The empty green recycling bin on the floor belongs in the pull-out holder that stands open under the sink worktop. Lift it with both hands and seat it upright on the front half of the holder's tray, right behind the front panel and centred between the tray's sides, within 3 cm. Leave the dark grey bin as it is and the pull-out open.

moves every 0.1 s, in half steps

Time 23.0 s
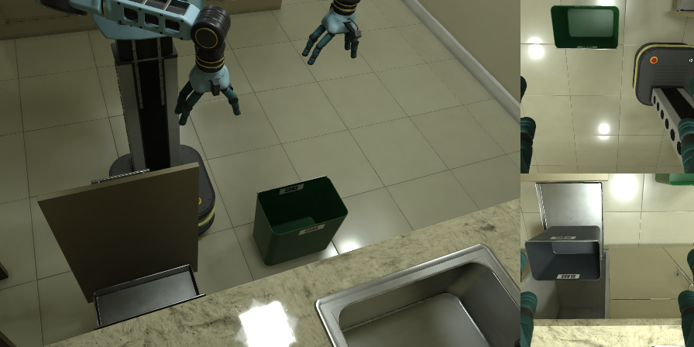C552 R495684436500600500593500536111t519434631i519566631m481566631r481434631e420629457 L573682500499600500407499464112t519566631i519434631m481434631r481566631e561637575

R498498501 L497498503
R497498503e502516492
Re500538479
Re498558470
Re499572468
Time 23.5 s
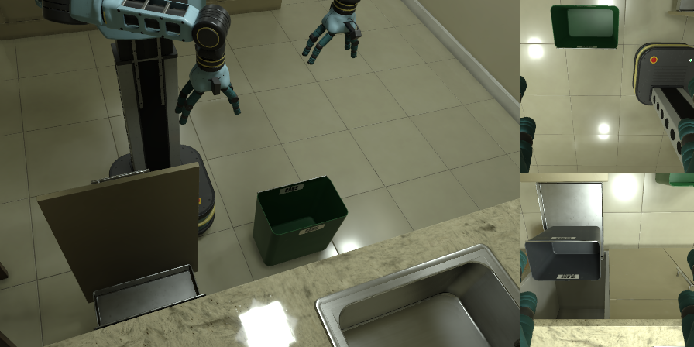C552 R495684436500600500593500536111t519434631i519566631m481566631r481434631e420633454 L573682500499600500407499464112t519566631i519434631m481434631r481566631e561637575

Re506578473
Re513580479
Rt500501500i500499500m500499500r500501500e517582486 Lt500499500i500501500m500501500r500499500
R500490513499486498500t500512500i500488500m500488500r500512500 L493488502t500488500i500512500m500512500r500488500
R507474531496462493500e506508500 L489472503
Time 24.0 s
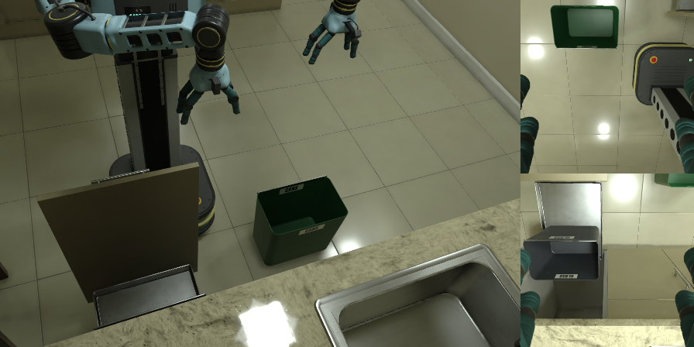C552 R495684437500600500593500538110t519437631i519563632m481563632r481437632e421648450 L573682500499600500407499464111t519563631i519436631m481436631r481564631e561637575

R514460550493436489500t500511500i500489500m500489500r500511500e499480504 L484460504498500501500t500489500i500511500m500511500r500489500
R518454566491418487500t500510499i500490499m500490499r500510499 L479456506t500489500i500511500m500511500r500489500
R520458573489410486500t500511500i500489500m500489500r500511500 L477460506497500503500t500489500i500511500m500511500r500489500
R521468575487406488500t500511500i500489500m500489500r500511500 L477470506499500504500t500489500i500511500m500511500r500489500
R524482574485406487500t500512500i500489500m500489500r500511500 L478482504499500504500t500489500i500511500m500511500r500489500
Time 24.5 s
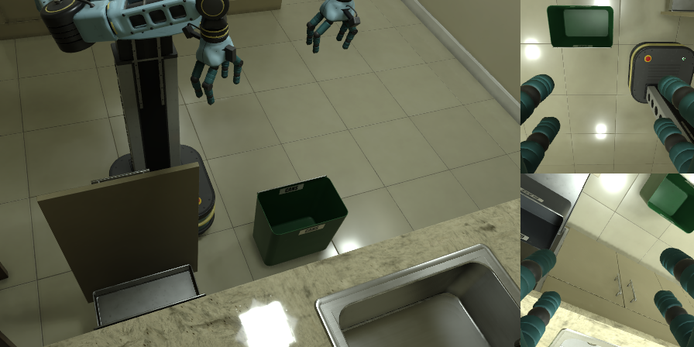C552 R499676449509599496560497580074t519456631i519546631m481546631r481454631e421645450 L570674500498600498407497464074t519544631i519454631m481454631r481546631e560634576

R524494574484406489500t500512500i500489500m500489500r500511500 L478496504499500504500t500489500i500511500m500511500r500489500
R523508576482406490500t500511500i500489500m500489500r500511500 L478508504497500503500t500489500i500511500m500511500r500489500
R523520576480408490500t500505500i500490500m500490500r500510500 L478520504497500503500t500495500i500510500m500510500r500490500
R523532576478408489500t500504500i500495500m500495500r500505500 L478534504497500503500t500496500i500505500m500505500r500495500
R523544576476408491500 L478546504i500501499m500501499r500499499
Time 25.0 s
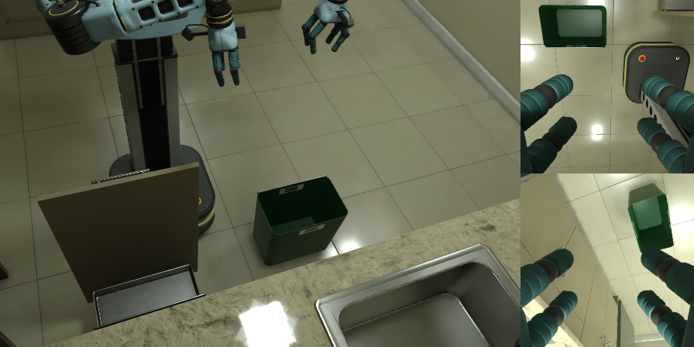C552 R505678464521598493497508600047t519468631i519532631m481532631r481468631e422646451 L566677501495600497407495464049t519532631i519468632m481468632r481532632e560637577

R522558573473408492500t500507498i500492498m500492498r500508498 L478560504499500504500t500493498i500508498m500508498r500492498
R521570575471408491500t500501500i500498500m500498500r500502500 L477570506499500504500t500499499i500502499m500502499r500498499
R523584576469410493500i500499500m500499500r500501500 L477584506497500503500t500495499i500509499m500509499r500491499
R523594576467410492500 L477596506497500503500t500502501i500499501m500499501r500501501
R522604573466412494500 L477606506497500503500
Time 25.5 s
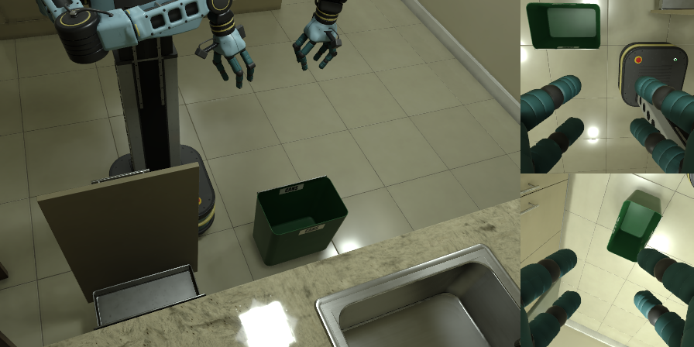C552 R511695480533594489435531569042t519471631i519529631m481529631r481470631e425652451 L562694501493600496407492464039t519528631i519473631m481473631r481527631e560640580

R521612571466416494500 L478612504
R520618566466422496500e529548515 L480616503497500503500
R519620564466426496500e532554520 L480620503e507510496
R518622560466432496500 L480622504i500499500m500499500r500501500e513522485
R516624559466434496500 L482624505498500501500
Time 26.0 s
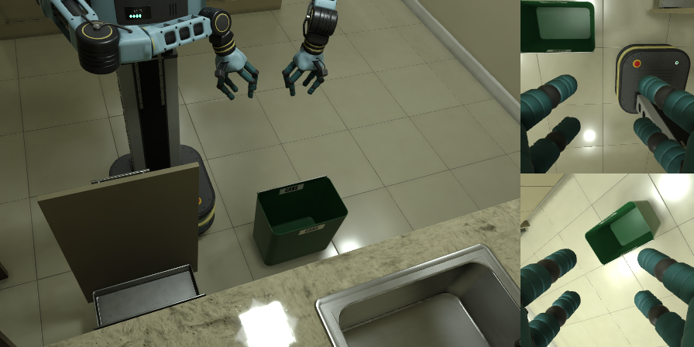C552 R516717492541590487412543522043t519470631i519530631m481530631r481470631e431661455 L558717502491599495407490464043t519530631i519471631m481471631r481529631e562643579

R515626555468438497500 L482624503498500501500
R516626553468442497500 L484626504
R515626548470446497500e537556542 L484626504498500501500
R514626546470448497500e527580543 L484624504498500501500
R513618541471454498500e518590545 L484616504
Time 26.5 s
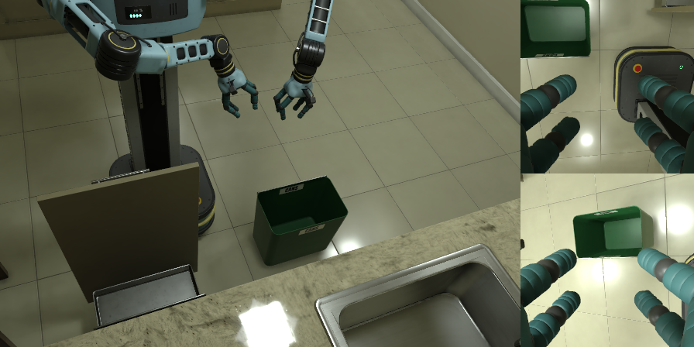C552 R520743503548586485414544475043t519470631i519530631m481530631r481470631e439672462 L556743502489599494408488464043t519530631i519470631m481470631r481530631e566654574

R510608536473460498500e508594544 L487606502498500501500
R507580527480470498500e502574536 L491580503
R502548515 L493546502
hold
hold
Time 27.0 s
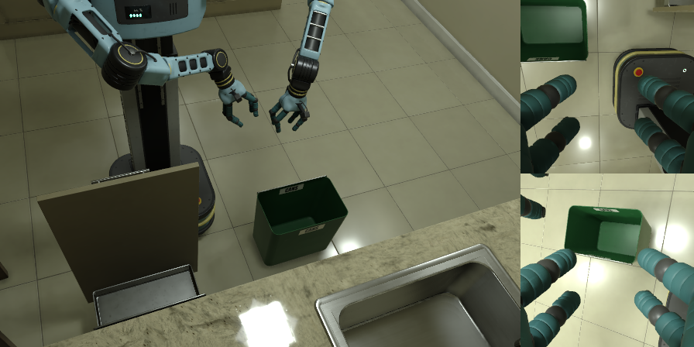C552 R522758508552584484422540452043t519470631i519530631m481530631r481470631e439685469 L554758502488599493408486464043t519530631i519470631m481470631r481530631e566665572

hold
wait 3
R496498501
L498496501
hold
hold
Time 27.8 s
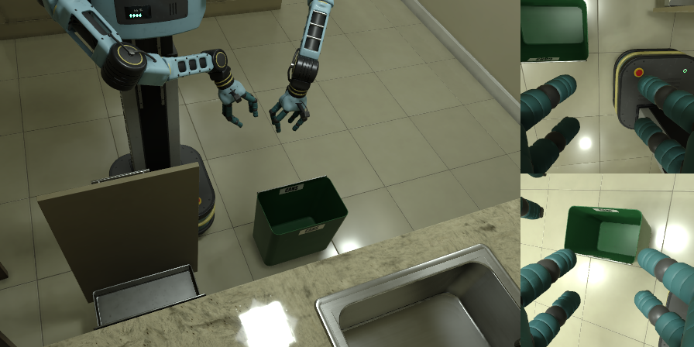C552 R521758508552584484422540453043t519470631i519530631m481530631r481470631e439685468 L554758502488599493408487464043t519530631i519470631m481470631r481530631e566664572

hold
R498498501
Re493518502
Re478544504
Re467568511
Re461580520
Re458582527
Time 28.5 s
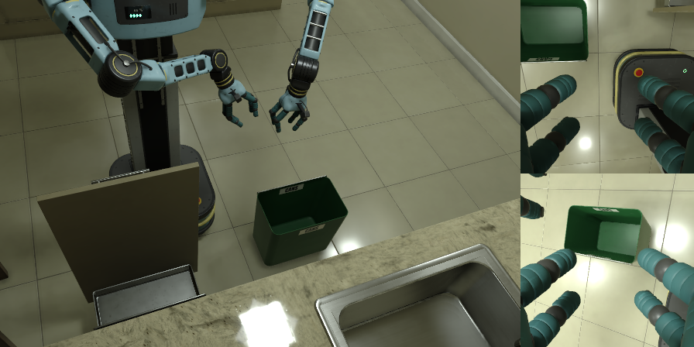C552 R521758508552584485422540453043t519470631i519530631m481530631r481470631e435694470 L554758502488599493408487464043t519530631i519470631m481470631r481530631e566664572

Re467564526
hold
hold
hold
hold
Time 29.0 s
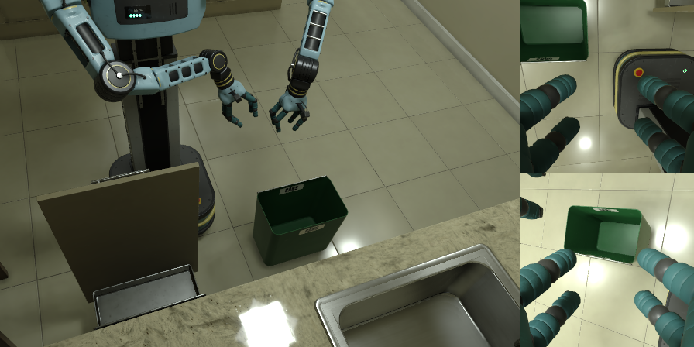C552 R521758508552584484421540453043t519470631i519530631m481530631r481470631e431702473 L554758502488599493408487464043t519530631i519470631m481470631r481530631e566664572

hold
R498504501 L496502501
R498512501e501512502 L496510501e500512500
R498522501e501524502 L498522501e500524500
R498534501e502538501 L498534501e500536500
R498544501e502546501 L499546502e500546500
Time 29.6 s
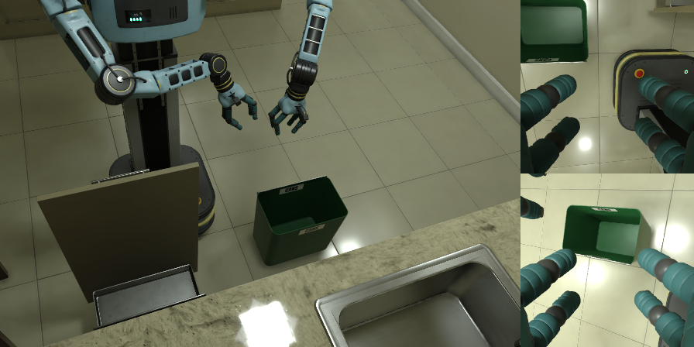C552 R521762508552584484421540453043t519470631i519530631m481530631r481470631e430705473 L554762502488599493408487464043t519530631i519470631m481470631r481530631e566668572

R498556501e501552502 L498556501e500556500
R498560501e501554504 L498560501e501560498
R498558501e501554502 L498558501e500558500
R498556499e501554502 L498556501e500558500
R498552501e502554501 L498552501e500554500
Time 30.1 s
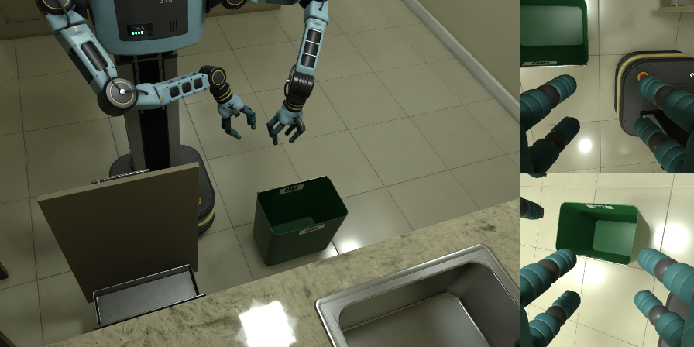C552 R521773508552584484422540453043t519470631i519530631m481530631r481470631e430716473 L554773502488599493408487464043t519530631i519470631m481470631r481530631e566679572

R498552501e502554501 L498552501e500554500
R498552501e502554501 L498552501e500554500
R498556501e501556502 L498554501e500556500
R498554501e501554502 L498552499e500556500
R498552501e502552501 L498550499e500554500
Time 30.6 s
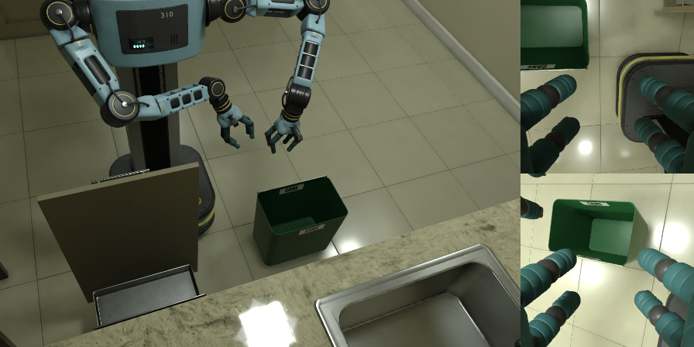C552 R521786508552584484421540453043t519470631i519530631m481530631r481470631e430727473 L554786502488599493408487464043t519530631i519470631m481470631r481530631e566690572

R498552499e502552501 L498552501e500554500
R498552499e502554501 L498552501e500554500
R498554499e501556502 L498554501e500556500
R498552501e502554501 L498552501e500554500
R498552501e502554501 L498552501e500554500
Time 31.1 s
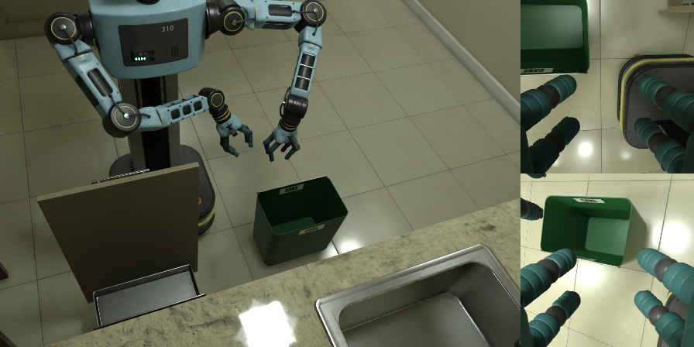C552 R521796508552584484421540453043t519470631i519530631m481530631r481470631e430738473 L554796502488599493408487464043t519530631i519470631m481470631r481530631e566702572

R498552501e502554501 L498552501e500554500
R498552501e501554502 L498552501e500556500
R498552501e501554502 L498552499e500554500
R498550501e502552501 L498550501e500552500
R498552501e502554501 L498552499e500554500
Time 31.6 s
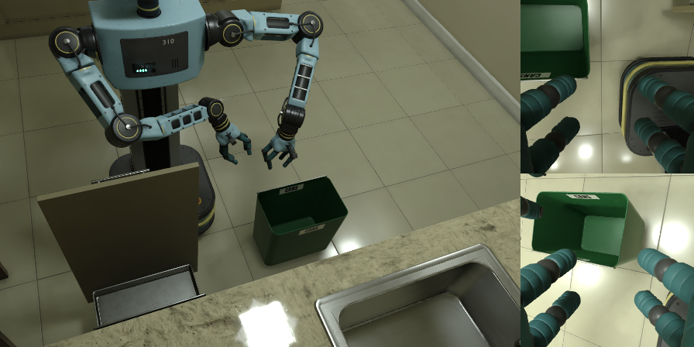C552 R521808508552584484421540453043t519470631i519530631m481530631r481470631e430749473 L554808502488599493408487464043t519530631i519470631m481470631r481530631e566713572

R498552499e502554501 L498552501e500556500
R500552500e501554502 L498554501e500556500
R500550500e501552502 L499550502e500552500
R498546501e502550501 L500544500e499548502
R498536501e503546497 L498536501e499540502
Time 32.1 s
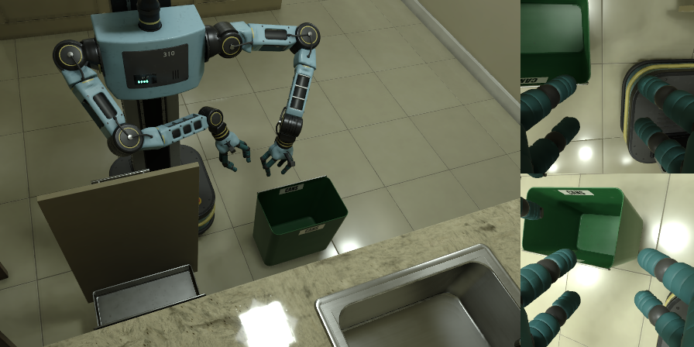C552 R521818508552584484421540453043t519470631i519530631m481530631r481470631e430760473 L554817502488599493408487464043t519530631i519470631m481470631r481530631e566723572

R498524501e503534497 L498524501
hold
hold
hold
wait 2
R498506499 L498506499
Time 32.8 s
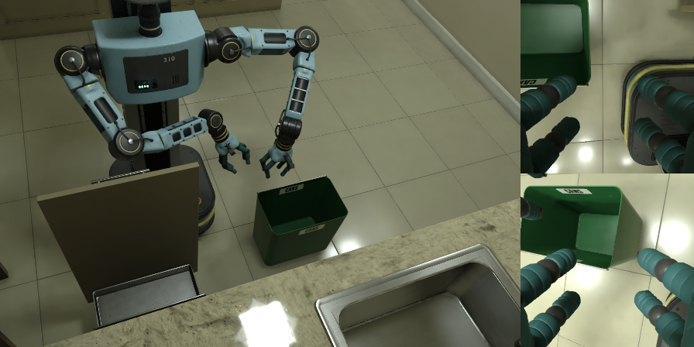C552 R521821508552584484421540453043t519470631i519530631m481530631r481470631e431764473 L554820502488599493408487464043t519530631i519470631m481470631r481530631e566727572

R498516499e501516502 L498514499e500516500
R498528501e501528502 L498526501e500528500
R498540501e502542501 L499538502e500540500
R498548501e502550501 L499550502e500550500
R498560499e501556502 L498560499e500560500
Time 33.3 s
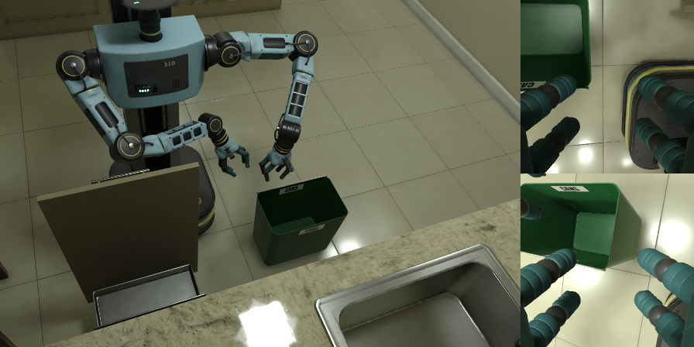C552 R521826508552584484421540453043t519470631i519530631m481530631r481470631e431770473 L554825502488599493408487464043t519530631i519470631m481470631r481530631e566733572

R498566499e501558504 L498566499e501566498
R498564499e501558504 L498562501e501562498
R499558502e501556502 L499558502e500558500
R499554502e501556502 L498554501e500556500
R499554502e501556502 L498554501e500556500
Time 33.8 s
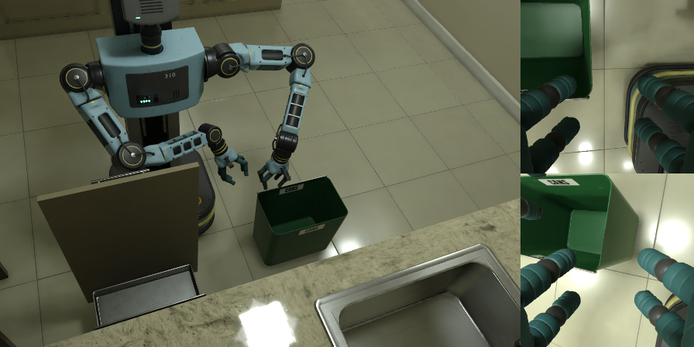C552 R521840508552584484422540453043t519470631i519530631m481530631r481470631e431782473 L554839502488599493408487464043t519530631i519470631m481470631r481530631e566745572

R498552501e502554501 L498552499e500554500
R498552501e502554501 L498552499e500556500
R498554499e502556501 L498554499e500556500
R498554499e502556501 L498554501e500556500
R498554499e502556501 L499554502e500556500
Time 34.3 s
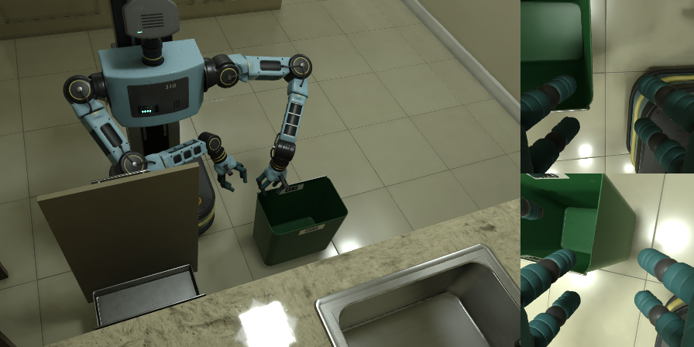C552 R521850508552584484421540453043t519470631i519530631m481530631r481470631e431793473 L554850502488599493408487464043t519530631i519470631m481470631r481530631e566757572

R498556501e501556502 L500554500e500556500
R498554501e501554502 L499554502e500556500
R500550500e501552502 L498550499e500554500
R500550500e502552501 L498550501e500552500
R500552500e502554501 L498552499e500554500
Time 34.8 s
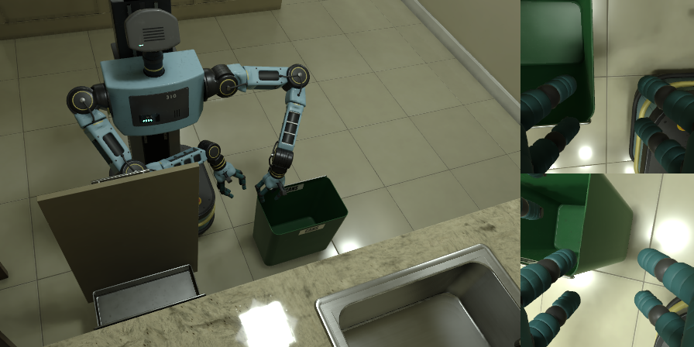C552 R521862508552584484421540453043t519470631i519530631m481530631r481470631e431804473 L554862502488599493408487464043t519530631i519470631m481470631r481530631e566768572

R498554501e502556501 L500554500e500556500
R498556501e502556501 L500556500e500558500
R498554501e500556500 L499554502e500556500
R500554500e501556502 L498554501e499556502
R500552500e501556502 L498552499e500554500
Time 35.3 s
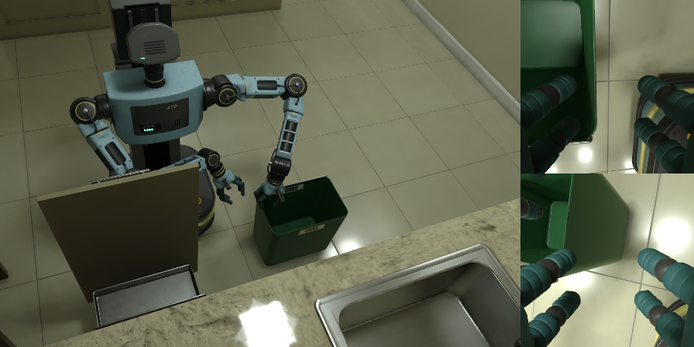C552 R521872508552584484422540453043t519470631i519530631m481530631r481470631e431816473 L554872502488599493408487464043t519530631i519470631m481470631r481530631e566779572

R500550500e502554501 L498550501e500554500
R498546501e501552498 L500544500e499550502
R498536501e501546496 L500536500e499542502
R498526499e501534498 L500524500e499530502
hold
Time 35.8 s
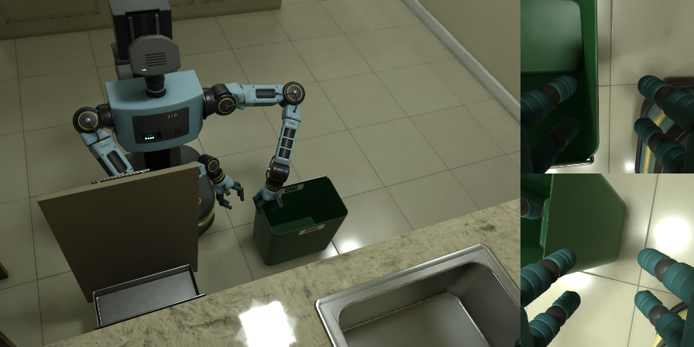C552 R521882508552584484422540453043t519470631i519530631m481530631r481470631e431826473 L554882502488599493408487464043t519530631i519470631m481470631r481530631e566788572

hold
hold
L498506501t500498500i500501500m500501500r500499500
L499526502t500495500i500505500m500505500r500495500
L503552505t500495500
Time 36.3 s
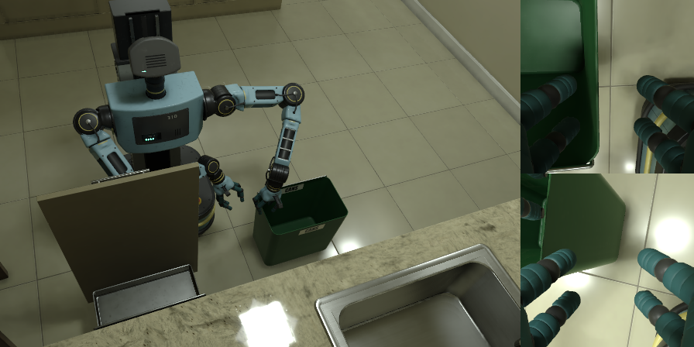C552 R521883508552584484422540453043t519470631i519530631m481530631r481470631e431827473 L554884502488599493408487464041t519528631i519471631m481471631r481529631e567790572

L503576505t500495500i500505500m500505500r500495500
L501588502t500495500i500505500m500505500r500495500
L499580502t500495500i500505500m500505500r500495500
L499564502t500495500i500505500m500505500r500495500
L498538501t500495500i500505500m500505500r500495500
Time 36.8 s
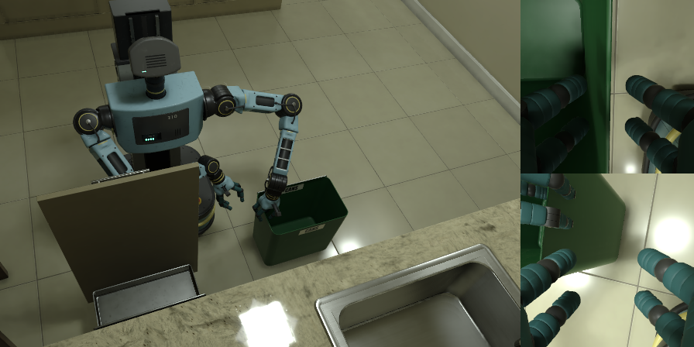C552 R521883508552584484421540453043t519470631i519530631m481530631r481470631e431827473 L554898503488599493408486464027t519521631i519478631m481478631r481522631e565801569

Lt500495500i500505500m500505500r500495500
Lt500495500i500505500m500505500r500495500
L500500500t500495500i500505500m500505500r500495500
Lt500495500i500505500m500505500r500495500
Lt500494500i500505500m500505500r500495500
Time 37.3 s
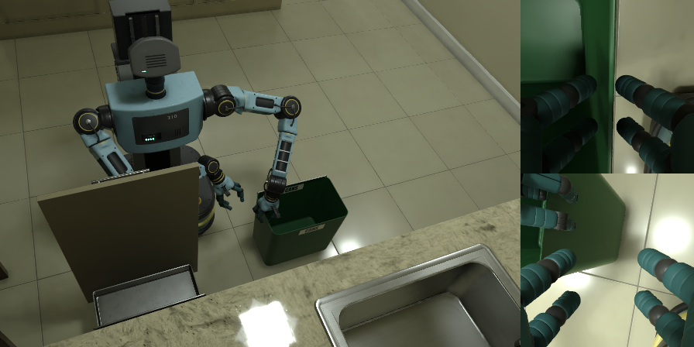C552 R521883508552584484421540453043t519470631i519530631m481530631r481470631e431827473 L554902503488599493408487464011t519513631i519485631m481485631r481515631e565803569

Lt500494500i500505500m500505500r500495500
L496498499t500494500i500505500m500505500r500495500
L485498487501500496500t500495500i500505500m500505500r500495500
L471496472502500494500i500501500m500501500r500495500
L453496455503500490500i500503499m500503499r500499500
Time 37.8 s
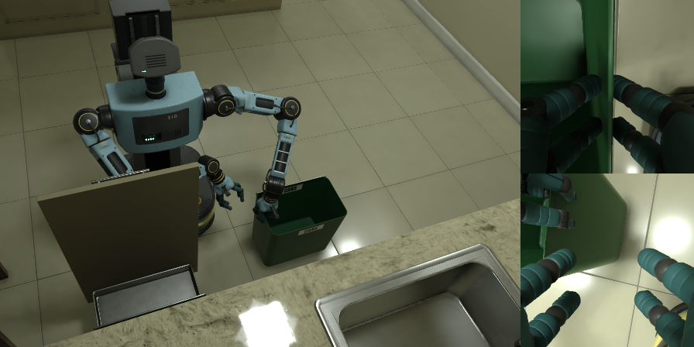C552 R521883508552584484422540453043t519470631i519530631m481530631r481470631e431827473 L553902501490599493407488464001t519505632i519489632m481489632r481508631e565804568

L439496440504500487500t500492495i500515493m500515493r500489494
L431496431505500485500t500485491i500526486m500525486r500479487
L429496429505500483500t500481487i500533479m500531480r500472481
L435496433505500485500t500482489m500528482
L441494439504500487500
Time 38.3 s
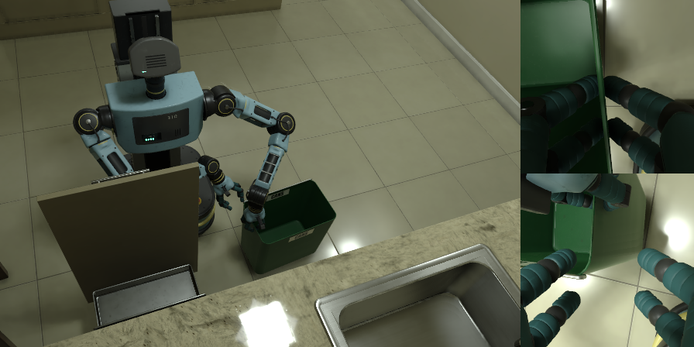C552 R521883508552584484421540453043t519470631i519530631m481530631r481470631e431827473 L540902489500600497407499464000t519503630i519490631m481493630r481506630e561818558

L448494449503500488500e467554449
L457494456501500490500
L471496472
L484496485
hold
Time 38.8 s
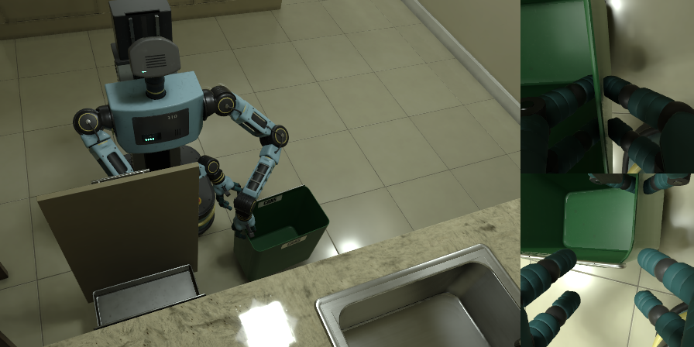C552 R521883508552584484421540453043t519470631i519530631m481530631r481470631e431827473 L533902481506600499407505464000t519503630i519490631m481493630r481506630e555827550

hold
hold
hold
L500494500t500491496i500518492m500515493r500485493
L501488502500498500500t500499500i500499500m500501500r500501500
L501462502500490500500t500502500i500498500m500498500r500502500
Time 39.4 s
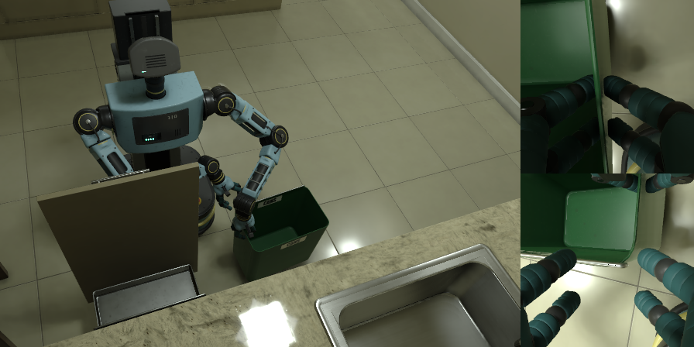C552 R521883508552584484421540453043t519470631i519530631m481530631r481470631e431827473 L533901480506600499407505463000t519503630i519489632m481492631r481506630e556826550

L505432506501482498500t500504500i500496500m500496500r500504500
L510402507499484498500t500512500i500491499m500490499r500511500
L523390513t500523499i500480499m500478499r500525499
L555410525499496498500t500525499i500484499m500482500r500520500
R500498500 L589442537497498497500t500515500
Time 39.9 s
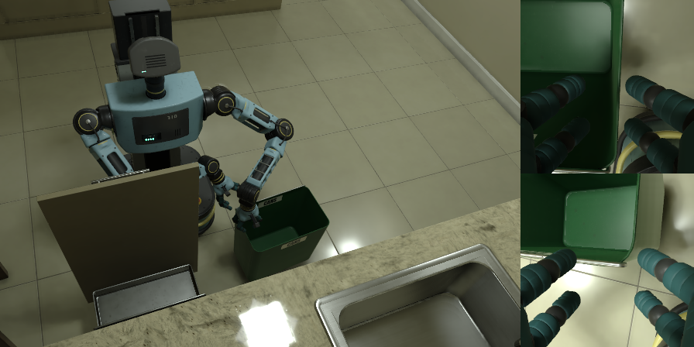C552 R521883508552584484422540453043t519470631i519530631m481530631r481470631e431827473 L535886482507600499410505456028t519521631i519477631m481478631r481522631e561819554

R502498494 L613472548497500495500i500496500
R505498485500498500500 L624486552495500494500i500499500
R509498476 L626492552495500494500
R512498468500496500500 L628494553495500494500
R515498463 L628496553495500494500
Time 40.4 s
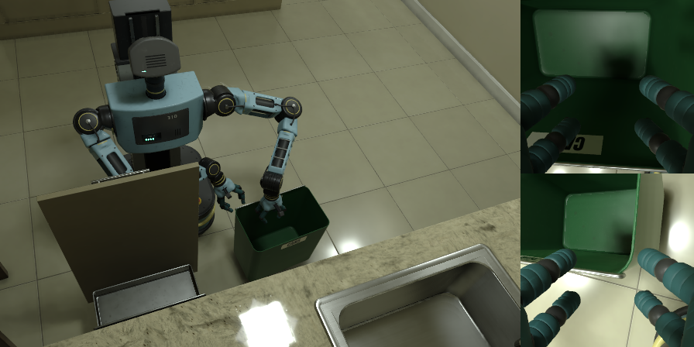C552 R522883505552584485422540452043t519470631i519530631m481530631r481470631e430826472 L558881491509599496411506455045t519531631i519470631m481471631r481530630e566801566

R517498457500496500500 L628496553495500494500
R519498451498496499500 L628496553493500494500
R519498449498494499500 L628498553493500494500
R522500446 L628500555493500494500
R523498444501494498500 L630500555494500492500
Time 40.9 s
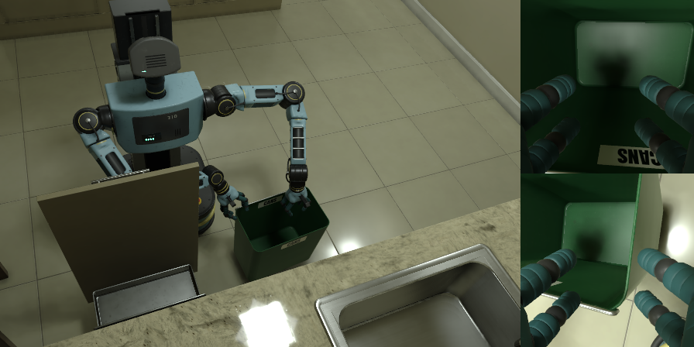C552 R526883496552584486423539449043t519470631i519530631m481530631r481470631e430823469 L585881502512599492411507455045t519531631i519470631m481471631r481530630e566787572

R523498444501494498500 L628502555
R523498444501494498500 L624502552496500493500
R522498446500496500500 L613506548495500494500
R519498451500496500500 L596508541495500494500
R512498468 L562508529
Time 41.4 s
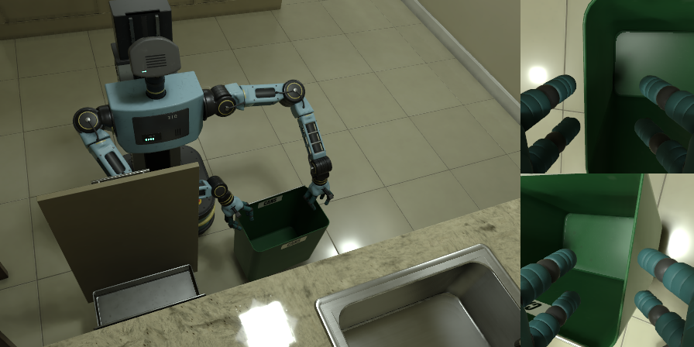C552 R531883485553584489425540447043t519470631i519530631m481530631r481470631e431821467 L611882513515598489411509455045t519531631i519470631m481471631r481530630e566786573

L531504515
R502498494
hold
hold
hold
